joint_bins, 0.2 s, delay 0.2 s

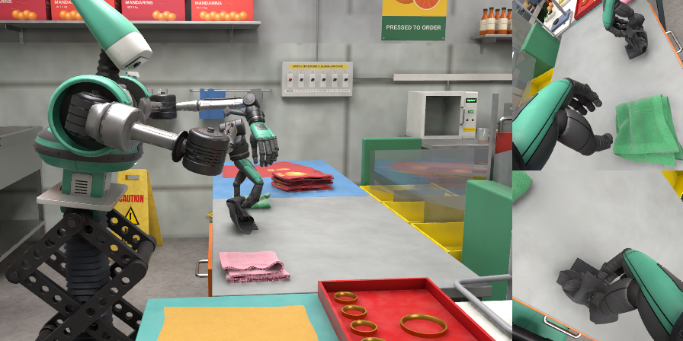R joints 81 21 -83 105 61 -93 79, 415 35 875, -38 -4 -93, 93 3 -38, 4, tips 16 37 124, 21 57 126, 3 56 125, -13 51 122, -27 52 109. L joints 84 75 -74 94 117 -71 -56, 492 314 955, -1 0 -100, -34 94 0, 47, tips 15 -16 124, 21 -78 125, 4 -78 126, -13 -78 122, -28 -80 109. Torso joints 235. Base. Camera 349 -1511 1240, 7 98 -17, 100 -7 0

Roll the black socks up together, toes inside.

127 103 131 65 150 116 89 1 128 128 128 128 128 128 128 128 128 128 128 128 128 127 128 128 128 128 128 128 128 128 126 128 128 128 128 128 128 128 128 128 128 128 128 128 128 128 128 128 128 128
